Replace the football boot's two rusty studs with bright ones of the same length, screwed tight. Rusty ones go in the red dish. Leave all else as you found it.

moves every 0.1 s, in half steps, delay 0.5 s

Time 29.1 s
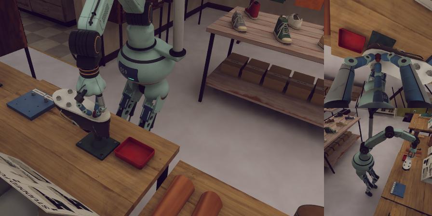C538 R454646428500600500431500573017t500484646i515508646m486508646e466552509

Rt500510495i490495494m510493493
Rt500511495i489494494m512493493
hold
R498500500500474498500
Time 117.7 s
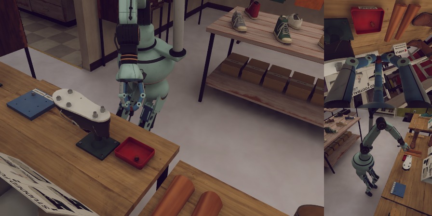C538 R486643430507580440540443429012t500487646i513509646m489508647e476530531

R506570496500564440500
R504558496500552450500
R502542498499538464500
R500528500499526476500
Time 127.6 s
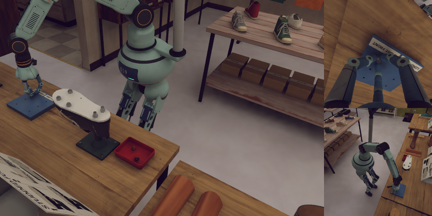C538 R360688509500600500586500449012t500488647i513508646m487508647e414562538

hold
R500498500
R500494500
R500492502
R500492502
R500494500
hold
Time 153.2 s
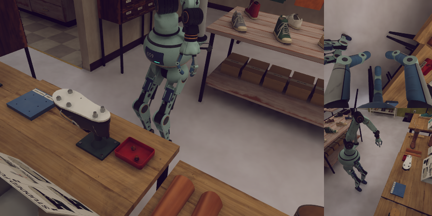C538 R546655522505598480445486418041t500472647i525514647m475514646e521528587

R514500487498480502500t500477500i520511500m480511500
R527500475496464504500t500475500i522513500m478513500
R539502465494450508500
R548502456492438512500
R554500450490428512500
R558500448488424512500
R556500448488426514500i501500500
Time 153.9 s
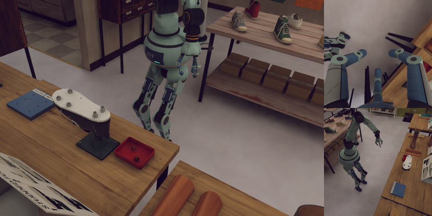C538 R548655520506598480454485413068t500456647i536521647m464520647e522528586

R556500448488426514500
R556500448488426514500
R550502452488434514500
R541500459488444512500
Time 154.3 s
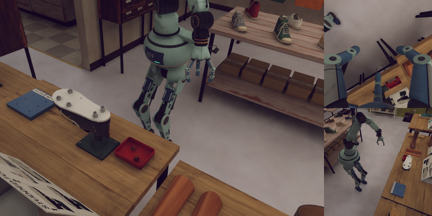C538 R559655509508597477502477403094t500445647i547528647m453528647e527532581

R531500471492458510500
R519500483494474506500
R510500492496488502500
hold
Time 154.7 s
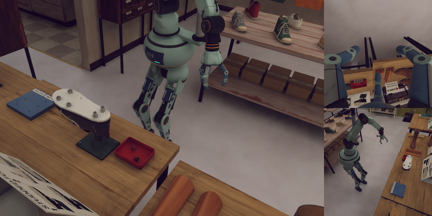C538 R571655498510596474555472421094t500445647i548528647m452528647e533538574

hold
hold
hold
hold
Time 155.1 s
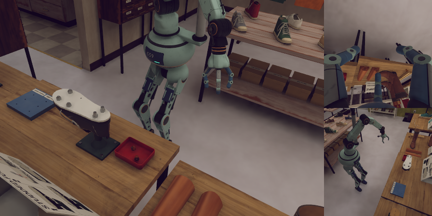C538 R577656492512595472576473441094t500445647i548528647m452528647e536542571

hold
hold
hold
hold
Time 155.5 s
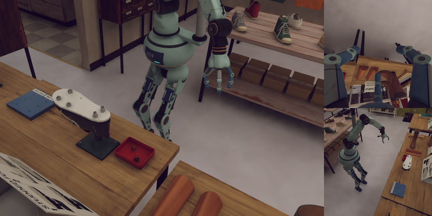C538 R577655492512595471576473441094t500445647i548528647m452528647e537542571

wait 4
R498500500502510498500
R498500500506522494500
R498500502510540490500
R498500502512558486500
R498498502517576485500
R496498502519586485500
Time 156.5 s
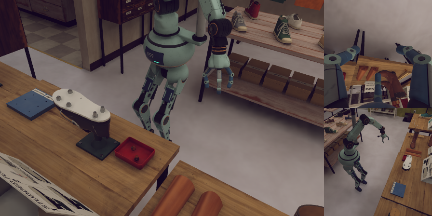C538 R577655492512595471576473441094t500445647i548528647m452528647e537542571

R496500502519592485500
R496500502517594485500
R496500502516596487500
R496500504516596489500
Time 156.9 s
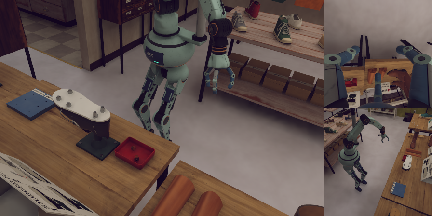C538 R576656493511596474554473420094t500445647i548528647m452528647e537543570

R496500504516596491500
R496500504516596493500
R496500502514598495500
R496500502514598497500
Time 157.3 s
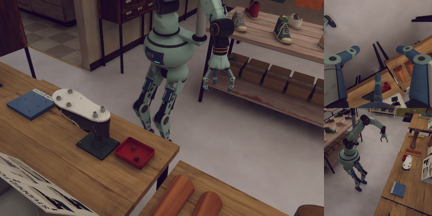C538 R576655493508598481488482402094t500445647i548528647m452528647e537544569

R496498502512596498500
R496500502512594498500
R496502504510582500500
R496500502508570502500
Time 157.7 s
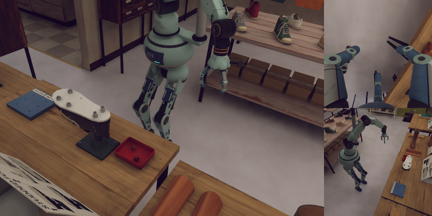C538 R575655494505599489425496434094t500445647i548528647m452528647e538546567

R498498502506552502500
R498500500502532502500
hold
R500500500500504500500
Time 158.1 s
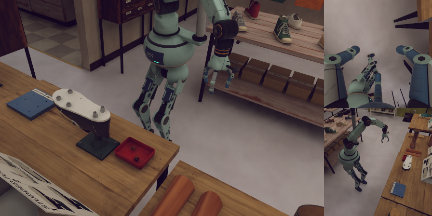C538 R573655495502600497400502507094t500445647i548528647m452528647e539549565

hold
hold
hold
hold
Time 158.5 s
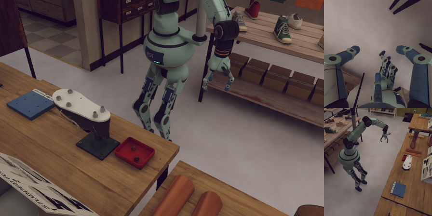C538 R573655495500600500408500539094t500445647i548528647m452528647e539550564

hold
hold
hold
hold
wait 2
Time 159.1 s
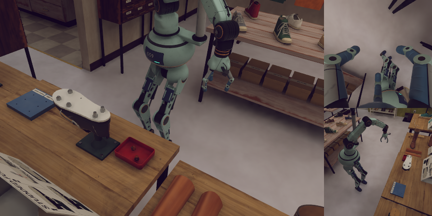C538 R573655495500600500409500541094t500445647i548528647m452528647e539550564

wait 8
R500502500
R500506502
R502516502502500500500e500518500
R502524502e498532502
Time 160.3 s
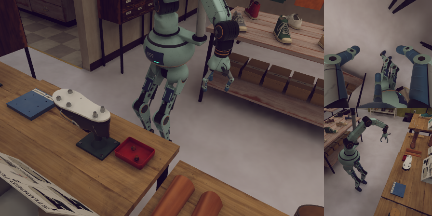C538 R573655495500600500409500541094t500445647i548528647m452528647e539550564

R502532502e498540504
R502534500e498540504
R498544498e498544500
R498546498e498544500
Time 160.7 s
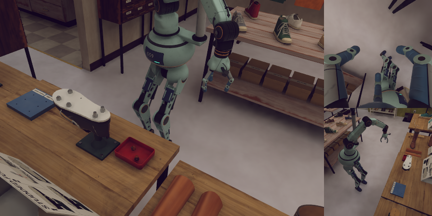C538 R573656495500600500409500541094t500445647i548528647m452528647e539550564

R500542500e498542500
R500538500e498540502
R500540498e498542502
R500540498e498542500
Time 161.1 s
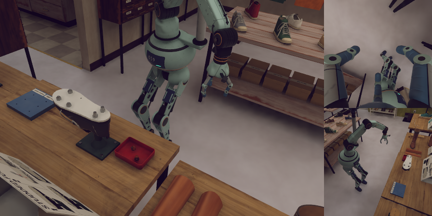C538 R573664496500600501409500541094t500445647i548528647m452528647e539558564

R500538500e498540500
R500540500e498538500
R500540500e498538500
R498538500e496538500
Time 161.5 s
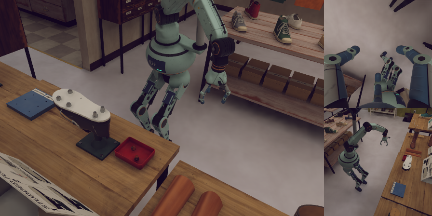C538 R573673496500600501409500541094t500445647i548528647m452528647e539568564

R498542500e496540500
R500542498e496540498
R500540498e496538498
R500538500e496538498
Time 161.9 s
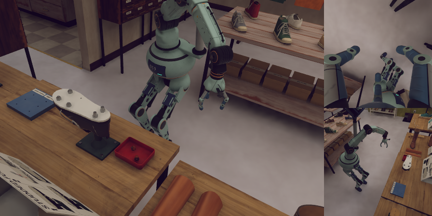C538 R573682496500600501409500541094t500445647i548528647m452528647e539577564

R500538500e494538498
R500538500e494538498
R498540498e494540498
R498542498e494542496
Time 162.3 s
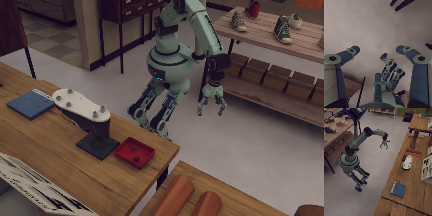C538 R573691495500600501409500541094t500445647i548528647m452528647e538586564

R500540500e492540498
R500542500e492542496
R500540500e492542496
R500540500e492540496
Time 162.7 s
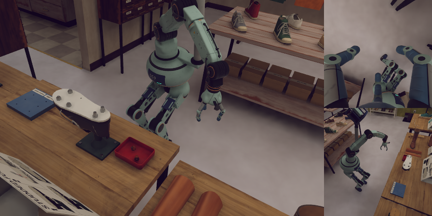C538 R573700495500600501409500541094t500445647i548528647m452528647e537594563

R500538500e492538496
R500540500e494538496
R500538500e494536496
R500536500e494534496
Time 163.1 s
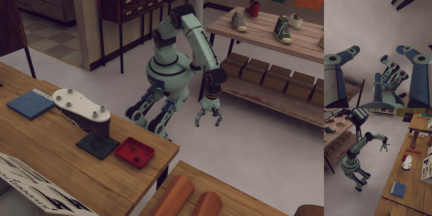C538 R573709495500600501409500541094t500445647i548528647m452528647e536603562

R500532500e496530498
R500526500e496526500
R502518500e498518500
R502508502
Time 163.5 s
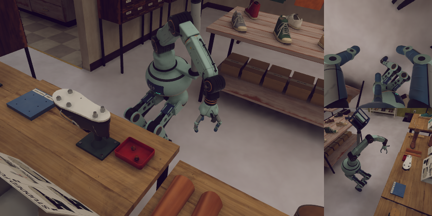C538 R573717495500600501409500541094t500445647i548528647m452528647e534612561

hold
hold
hold
hold
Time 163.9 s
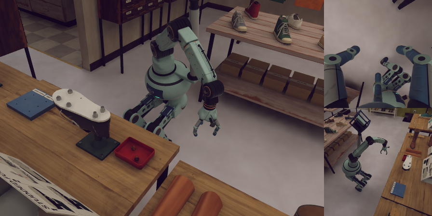C538 R573724495500600501409500541094t500445647i548528647m452528647e533618561

hold
hold
hold
hold
hold
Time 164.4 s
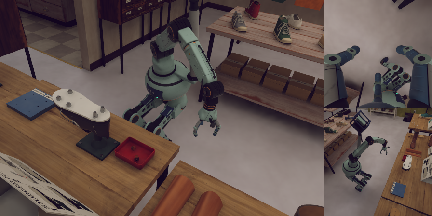C538 R573724495500600501409500541094t500445647i548528647m452528647e533619561

hold
hold
hold
hold
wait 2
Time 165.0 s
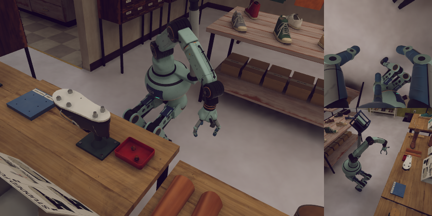C538 R573724495500600501409500541094t500445647i548528647m452528647e533619561

hold
hold
hold
hold
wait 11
